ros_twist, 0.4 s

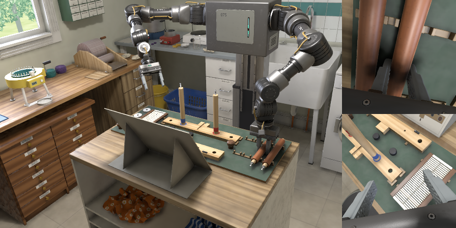R 498 -275 202, 38 55 -74, 82 -57 0, 80. L 534 341 26, 0 1 -100, 1 -100 -1, 27. Base. Camera 1664 754 826, -69 -56 -46, -59 80 -8

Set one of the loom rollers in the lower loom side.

right_twist: {linear: {x: 0.000, y: 0.000, z: 0.000}, angular: {x: 0.00, y: 0.00, z: 0.00}}
right_gripper: {position: 0.080}
left_twist: {linear: {x: 0.000, y: 0.000, z: 0.032}, angular: {x: 0.00, y: 0.00, z: 0.00}}
left_gripper: {position: 0.000}
cmd_vel: {linear: {x: 0.000, y: 0.000}, angular: {z: 0.000}}
